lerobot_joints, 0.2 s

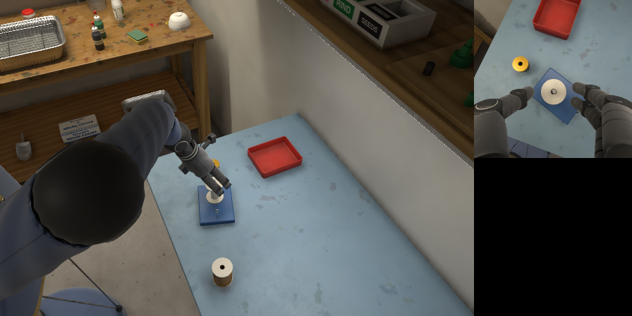R joints 134 10 -120 119 -46 6 -102, 684 129 125, 33 20 -92, 50 -87 -1, 69, tips 0 -47 176, 15 45 178, -15 45 178. Torso joints 556. Base. Camera 613 -593 1017, 14 66 -74, 98 -19 1
{"j1.pos": 133.8, "j2.pos": 10.5, "j3.pos": -120.5, "j4.pos": 118.9, "j5.pos": -45.7, "j6.pos": 5.5, "j7.pos": -102.0, "grip.pos": 45, "thumb_x.pos": 0.0, "thumb_y.pos": -46.5, "thumb_z.pos": 176.4, "index_x.pos": 15.2, "index_y.pos": 44.9, "index_z.pos": 178.0, "middle_x.pos": -15.2, "middle_y.pos": 45.2, "middle_z.pos": 178.2, "t1.pos": 555.6, "forward.pos": 0.0, "left.pos": 0.0, "turn_left.pos": 0.0}

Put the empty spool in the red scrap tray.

{"j1.pos": 131.1, "j2.pos": 9.0, "j3.pos": -122.1, "j4.pos": 119.0, "j5.pos": -45.0, "j6.pos": 1.9, "j7.pos": -102.0, "grip.pos": 45, "thumb_x.pos": 0.0, "thumb_y.pos": -46.0, "thumb_z.pos": 176.4, "index_x.pos": 15.2, "index_y.pos": 44.2, "index_z.pos": 178.0, "middle_x.pos": -15.2, "middle_y.pos": 44.5, "middle_z.pos": 178.2, "t1.pos": 556.1, "forward.pos": -0.1, "left.pos": 0.0, "turn_left.pos": 0.0}
